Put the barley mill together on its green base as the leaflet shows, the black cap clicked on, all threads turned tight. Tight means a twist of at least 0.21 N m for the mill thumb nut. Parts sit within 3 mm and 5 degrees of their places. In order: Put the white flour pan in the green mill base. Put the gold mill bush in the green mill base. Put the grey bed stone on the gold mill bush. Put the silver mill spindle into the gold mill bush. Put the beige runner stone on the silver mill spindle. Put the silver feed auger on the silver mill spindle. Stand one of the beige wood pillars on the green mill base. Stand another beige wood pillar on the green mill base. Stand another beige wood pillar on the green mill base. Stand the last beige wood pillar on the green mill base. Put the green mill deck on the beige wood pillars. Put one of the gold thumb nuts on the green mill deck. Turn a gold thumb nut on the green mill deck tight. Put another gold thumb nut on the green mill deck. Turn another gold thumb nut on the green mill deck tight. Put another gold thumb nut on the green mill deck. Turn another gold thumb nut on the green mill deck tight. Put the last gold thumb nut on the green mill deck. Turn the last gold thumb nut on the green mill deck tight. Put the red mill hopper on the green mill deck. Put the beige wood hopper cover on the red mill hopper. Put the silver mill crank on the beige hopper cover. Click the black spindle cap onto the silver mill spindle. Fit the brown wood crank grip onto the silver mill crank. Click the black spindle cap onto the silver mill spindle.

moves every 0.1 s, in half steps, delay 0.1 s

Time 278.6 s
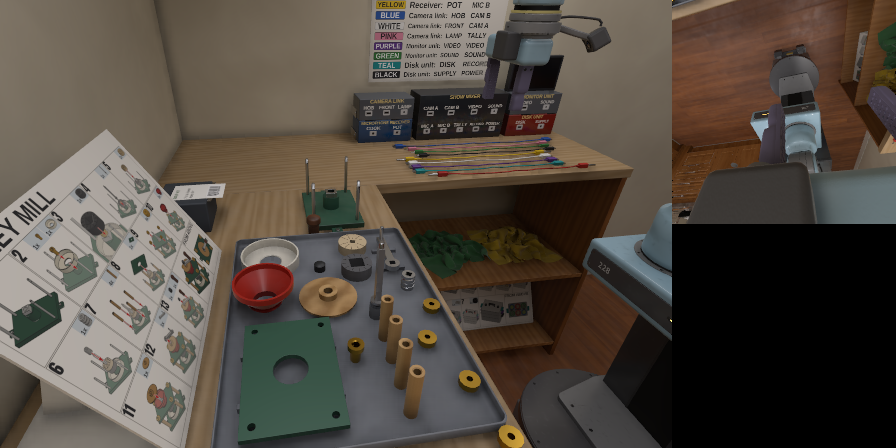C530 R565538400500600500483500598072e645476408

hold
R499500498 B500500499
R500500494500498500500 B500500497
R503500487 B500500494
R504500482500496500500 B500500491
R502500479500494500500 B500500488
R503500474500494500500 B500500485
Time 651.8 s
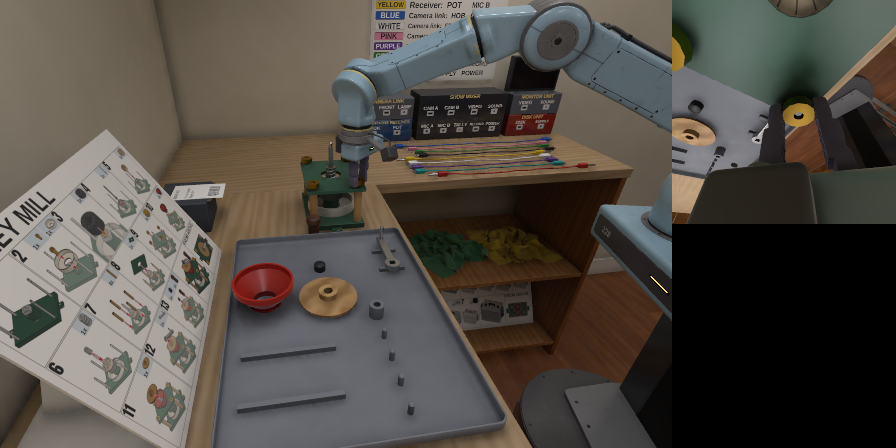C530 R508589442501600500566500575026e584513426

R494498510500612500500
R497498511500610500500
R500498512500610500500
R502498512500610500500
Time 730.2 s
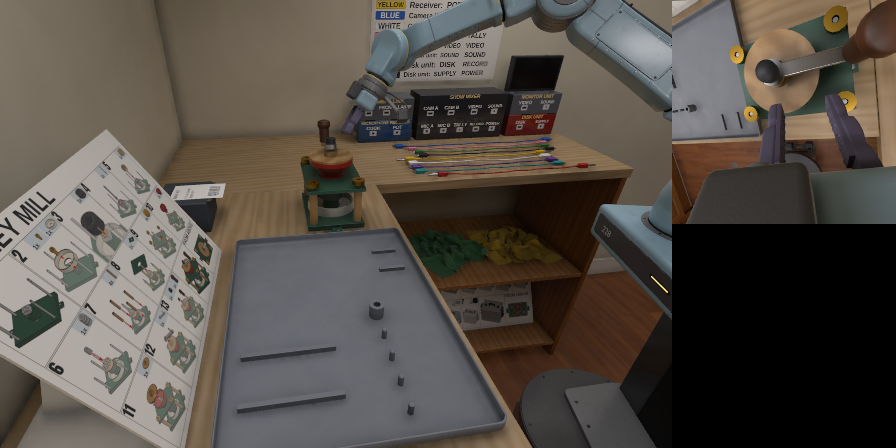C530 R503568465450582472483523596036e604501464

R490506474
R486504487
R492504493
hold
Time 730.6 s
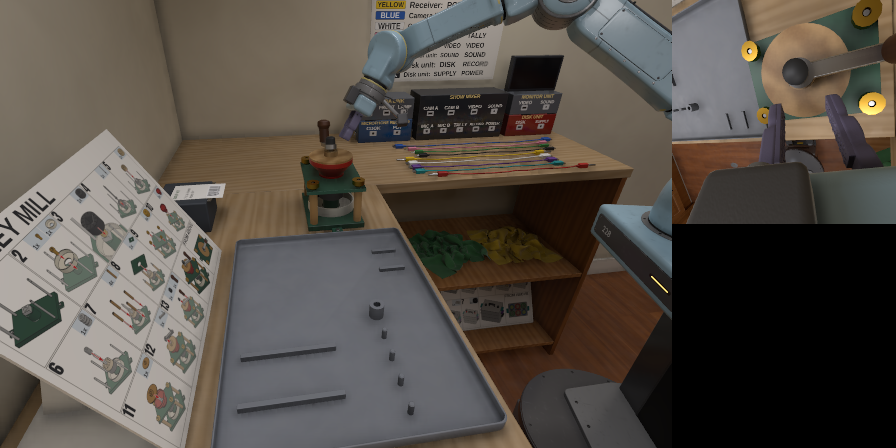C530 R502569459453584472483522596036e602500460

hold
hold
hold
hold
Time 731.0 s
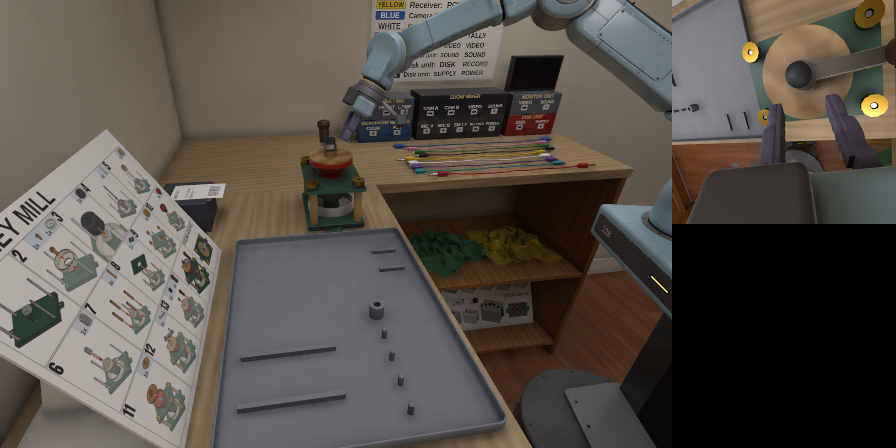C530 R501569458453584472483522596036e602500459

hold
hold
hold
hold
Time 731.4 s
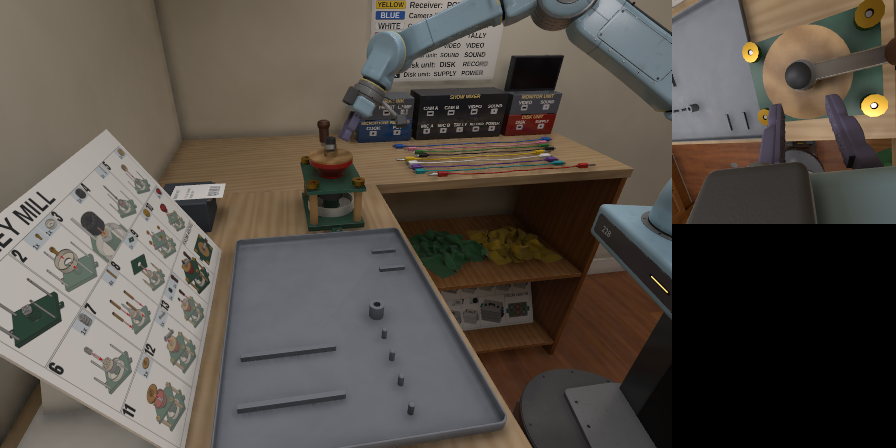C530 R502569458453584472483522596036e602500459

hold
hold
hold
hold
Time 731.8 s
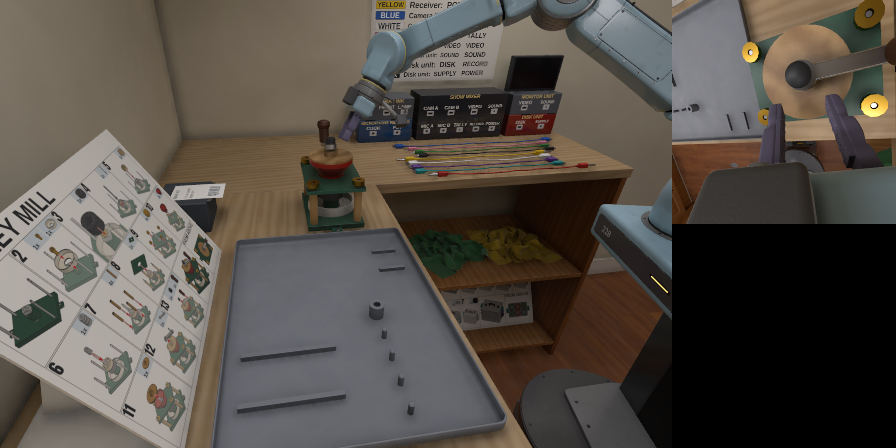C530 R501569458453584472483522596036e602500459

hold
R488500500503500498500
R478502498
R470504496503500498500
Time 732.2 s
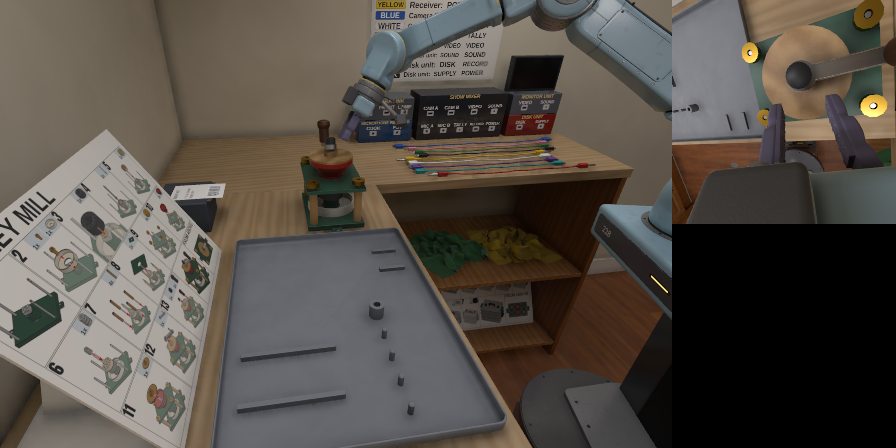C530 R501569459453584473483521596036e601501459

R470504499503500498500
R476504502
R484504504503500501500
R493502504
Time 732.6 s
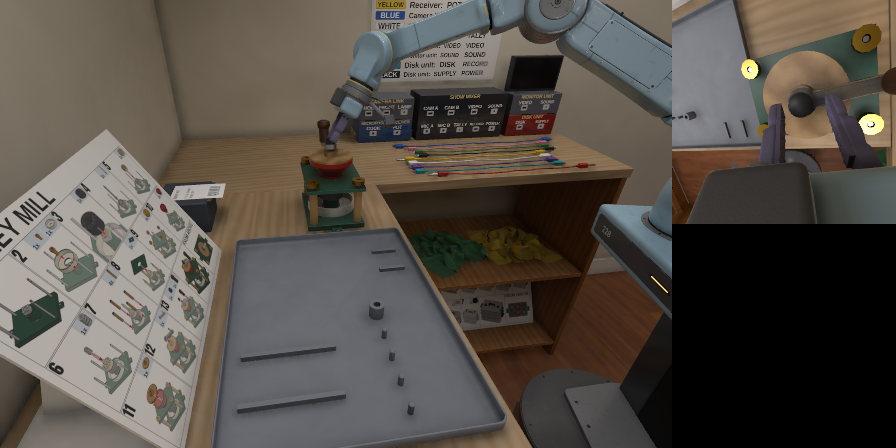C530 R495570458455586475483520597036e596506456

hold
hold
R499500503500500500480
hold
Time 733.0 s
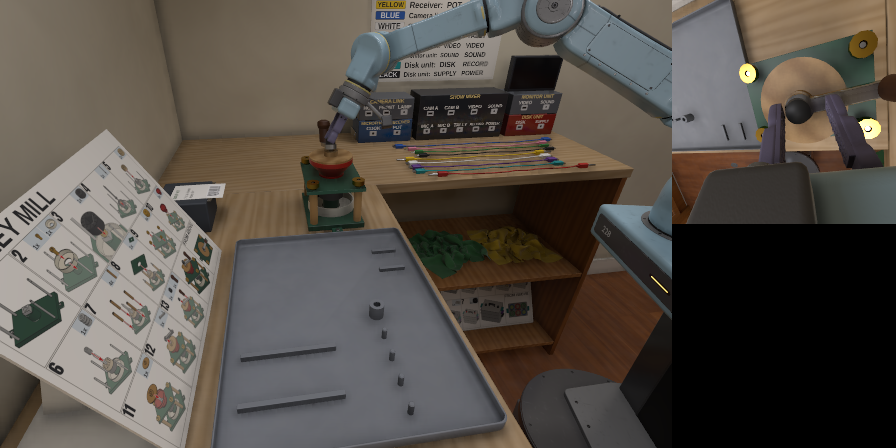C530 R494570458454586476483519597036e595507456

R500500500
hold
hold
R500500500500500500492
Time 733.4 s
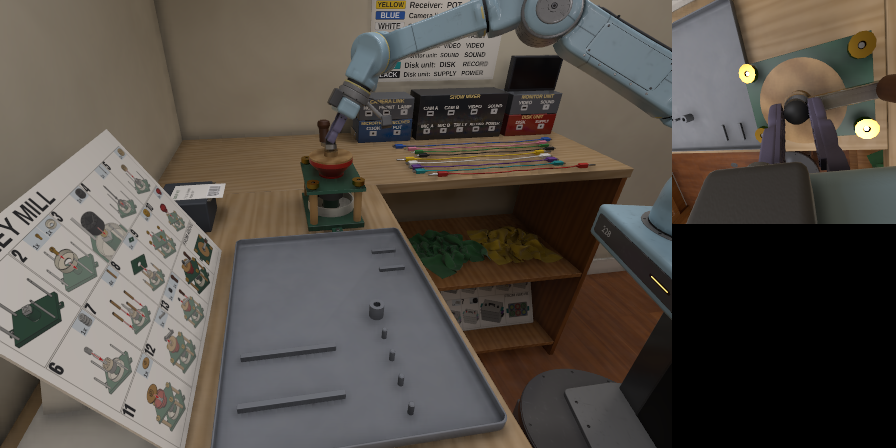C530 R494570459454586476483519597021e595508456

hold
hold
R499500498507500501500
R501502497514500501500
